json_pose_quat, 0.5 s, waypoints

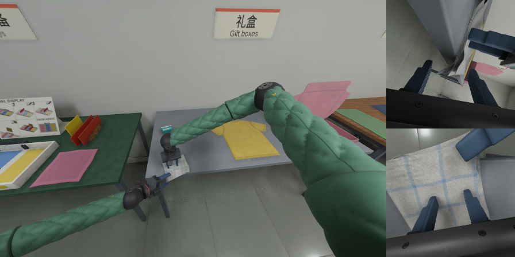R 645 85 15, 0 0 -100, -26 97 0, 45. L 560 112 0, 61 -72 -34, 22 -26 94, 62. Base. Camera 148 -3 700, 78 -6 -62, -8 -100 0
{"right": {"position": [0.645, 0.085, 0.015], "rotation": [0.002, -0.131, 0.991, -0.001], "gripper": 0.045}, "left": {"position": [0.560, 0.112, 0.000], "rotation": [0.537, 0.770, 0.281, 0.197], "gripper": 0.062}, "base": [0.000, 0.000, 0.000]}

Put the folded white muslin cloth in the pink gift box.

{"right": {"position": [0.645, 0.084, 0.014]}, "left": {"position": [0.568, 0.101, 0.004], "rotation": [0.538, 0.770, 0.281, 0.196], "gripper": 0.045}, "base": [0.000, 0.000, 0.001]}
